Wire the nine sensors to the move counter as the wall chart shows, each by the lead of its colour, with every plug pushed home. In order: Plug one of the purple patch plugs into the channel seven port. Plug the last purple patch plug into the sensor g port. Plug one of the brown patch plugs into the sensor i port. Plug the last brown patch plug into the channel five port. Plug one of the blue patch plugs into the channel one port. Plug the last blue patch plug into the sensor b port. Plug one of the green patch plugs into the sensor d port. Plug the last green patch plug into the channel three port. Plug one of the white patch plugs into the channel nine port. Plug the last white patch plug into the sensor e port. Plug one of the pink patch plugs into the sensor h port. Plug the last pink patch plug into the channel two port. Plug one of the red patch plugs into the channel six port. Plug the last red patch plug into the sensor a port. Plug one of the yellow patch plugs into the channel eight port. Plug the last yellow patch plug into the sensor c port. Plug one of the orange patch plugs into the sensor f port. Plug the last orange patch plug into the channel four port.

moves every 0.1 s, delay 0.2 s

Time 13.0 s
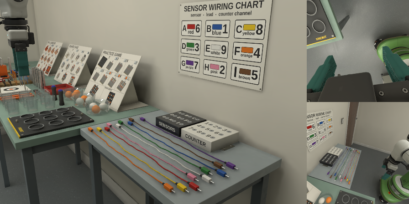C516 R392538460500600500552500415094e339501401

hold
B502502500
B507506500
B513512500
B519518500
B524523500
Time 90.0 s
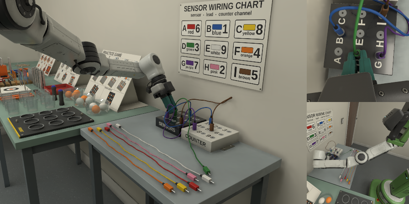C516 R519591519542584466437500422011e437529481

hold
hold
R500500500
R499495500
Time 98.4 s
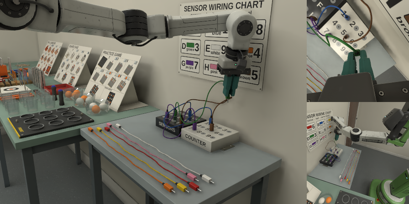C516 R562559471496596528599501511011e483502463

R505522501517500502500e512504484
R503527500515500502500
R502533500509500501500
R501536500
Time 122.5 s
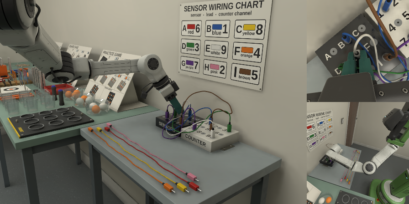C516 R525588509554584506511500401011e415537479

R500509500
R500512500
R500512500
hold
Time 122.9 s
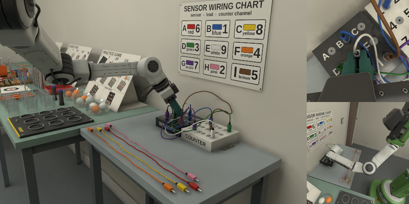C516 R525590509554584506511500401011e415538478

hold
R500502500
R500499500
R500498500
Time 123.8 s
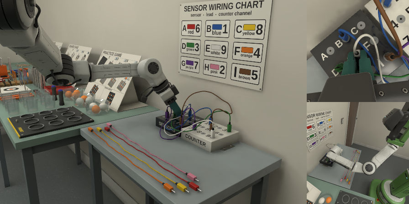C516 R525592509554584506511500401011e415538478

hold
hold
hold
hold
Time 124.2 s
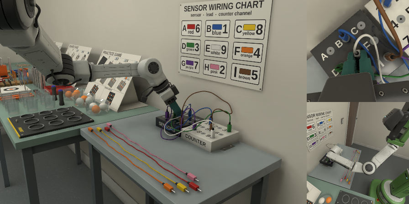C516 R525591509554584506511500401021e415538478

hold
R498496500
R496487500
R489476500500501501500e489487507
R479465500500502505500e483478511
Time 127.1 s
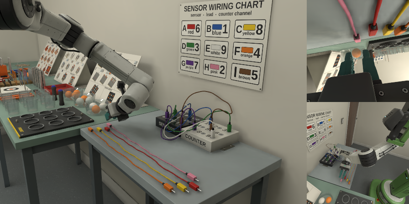C516 R451594514450554567420500440021e421507490

R497515499500500500507
R499514499
R500511499
R500507500
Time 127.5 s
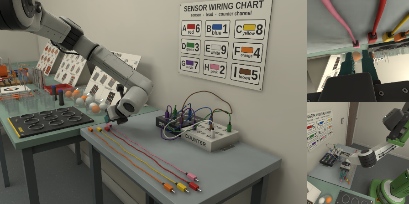C516 R450600513450554567420500440018e421511490

hold
hold
R500500500500500500482
hold
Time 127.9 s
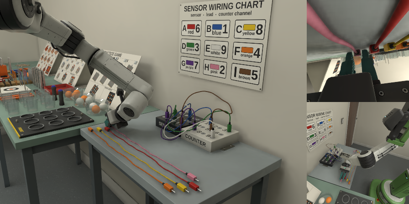C516 R450602514450554567420500440018e422512489

hold
hold
hold
hold
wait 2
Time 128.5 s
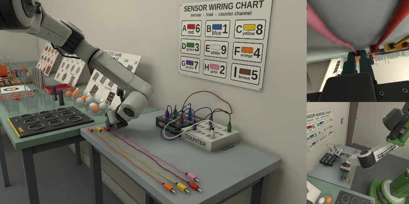C516 R450602514450554567420500440011e422512489

R501491500499499499500
R504481499497496498500
R510469499492488493500
R518462498488480488500
R527458496486476484500
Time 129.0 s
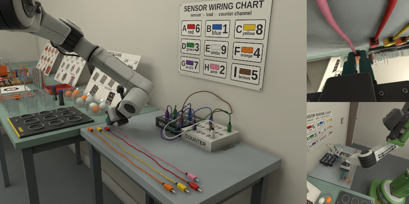C516 R452597513448558563422500437011e419508490

R535459493486475482500
R542461491488474481500e505493501
R546465488489474480500e511492501
R550469485492474478500e510496500
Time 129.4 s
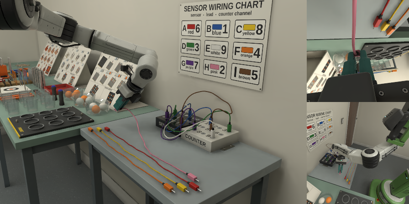C516 R466577510450582527453500412011e417503491

R551472484494474478500e510497500
R552476483496474477500e508500500
R552479482498474477500e504506499
R549483481500474477500e499511498
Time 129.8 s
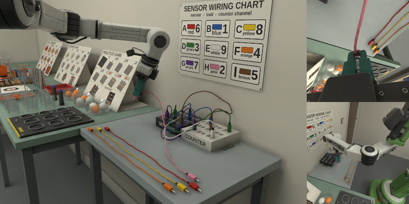C516 R488565504474597503490501401011e422501491

R546488482502475477500e498513498
R538492484504477479500e495514498
R530495486505481483500e496517497
R523498489503488489500
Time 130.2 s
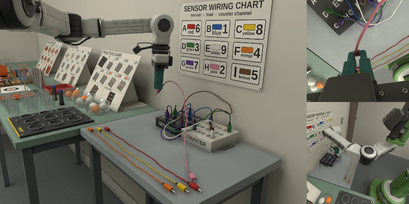C516 R506560497502600501523500403011e422506491

R517500493
R509500496
hold
hold
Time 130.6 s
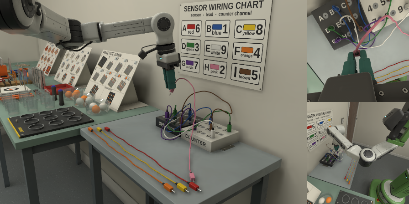C516 R515559493515599505537499407011e424509490

hold
R502499507502500497500
R504499514503500493500
R505501518504500489500
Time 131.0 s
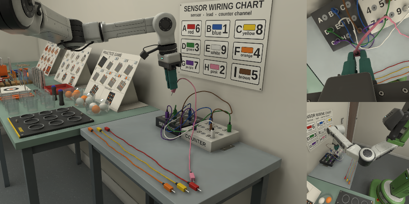C516 R515559495518598507537500407011e424509490

R505505518506500486500
R503511515506500484500
R501516511506500484500
R500522506506500485500
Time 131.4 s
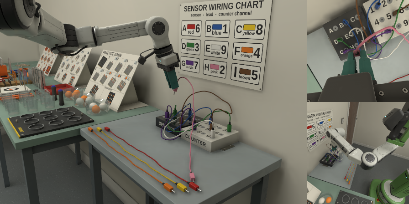C516 R517562502537592514536500407011e415516488

R499527503505500487500e475531486
R499533502503500492500e484526487
R499535501e494521489
R500529500e499515492
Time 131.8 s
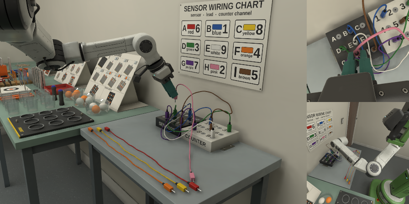C516 R517574504550584519536500407011e405529483

R500521500e500510495
R500517500
R500515499
R500512499
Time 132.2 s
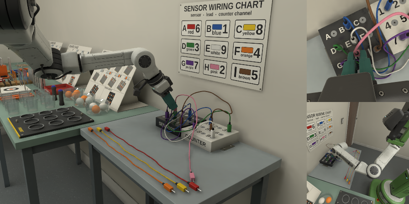C516 R517583504550584519536500407011e405534480

R499509500
R499506500
hold
R499501498
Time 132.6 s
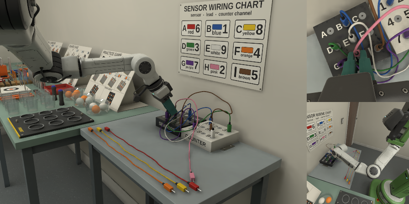C516 R517587503550584519536500407011e405536479

R498500496
hold
R499500499
R500502500
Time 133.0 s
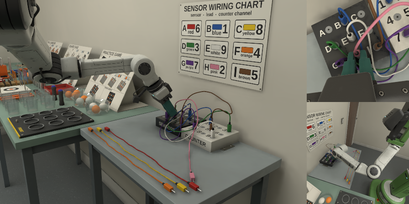C516 R516587502550584520537500407011e405537478

R500505500
R500507499
R500511499
R500515500
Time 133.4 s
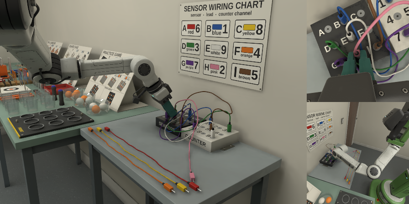C516 R516588502551584520537500407011e405537478

R500514501
R500510501
hold
R501502501
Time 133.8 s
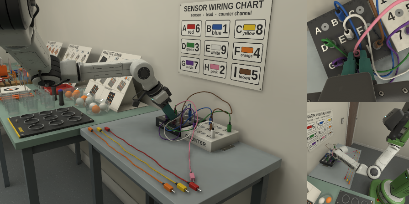C516 R516591502551584519536499407011e404539477

R501499500
R501498500
hold
hold
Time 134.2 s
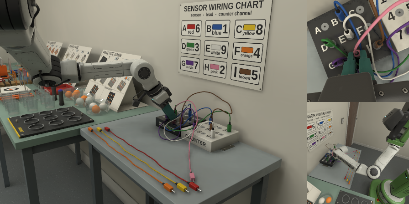C516 R516591502550584519537500407011e405539477

R500498501501500499515
R500498501501500499510
hold
hold
hold
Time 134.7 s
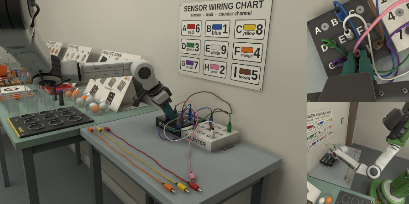C516 R516591502550584520536500407011e405539477

R500500500
hold
hold
R499495499e498495503
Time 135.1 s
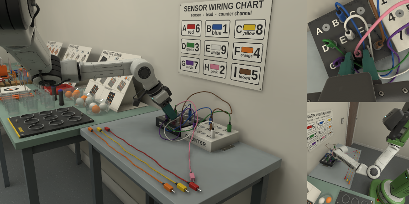C516 R516591503550584520536500407021e405539477

R496487497
R494474492499498501500
R494460482499495503500
R496457472496488507500
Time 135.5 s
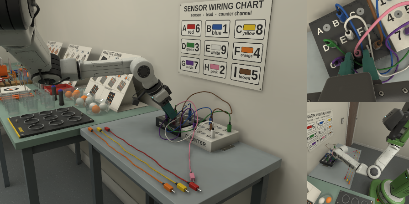C516 R515585501550584520538500407021e403536479

R499463463493479512500e533475516
R503472456490474516500e551475515
R506479449487473517500e561484507
R508487443483473517500e562493499
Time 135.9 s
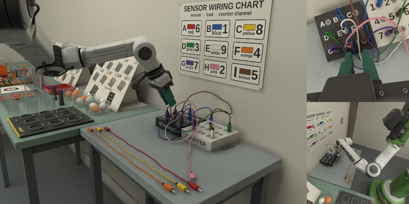C516 R514571489535591523557499418021e415527484

R509494439481475517500e558490496
R509501436478477516500e550482497
R508507436476478515500e539487495
R508512437474478513500e529510487
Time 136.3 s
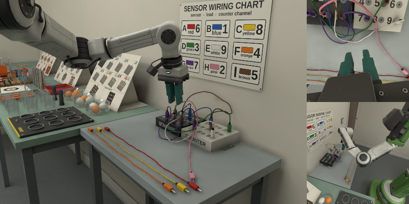C516 R517566465505600507583499444021e438522484

R508516439472480511500e519531480
R507520442471482509500e508543476
R506523447470483507500e499548474
R505525452468485505500e491550471
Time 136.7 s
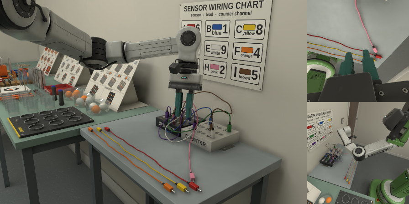C516 R520572439491594468596500472021e447531476

R503527460468486504500
R502529468471488502500
R502529476476491501500
R501526484484494500500
